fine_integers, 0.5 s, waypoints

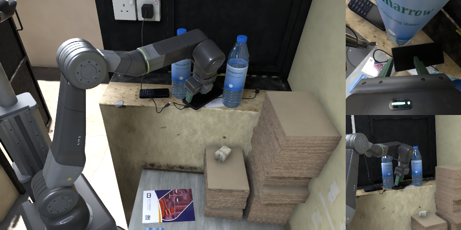R 88 566 422, -38 15 -91, 0 99 16, 58. Camera 680 -18 1013, -60 48 -64, 63 78 -1
8779,56650,42192,432,-27398,-2261,5758

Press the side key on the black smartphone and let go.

9759,58790,42329,-6514,-24143,-2804,4655
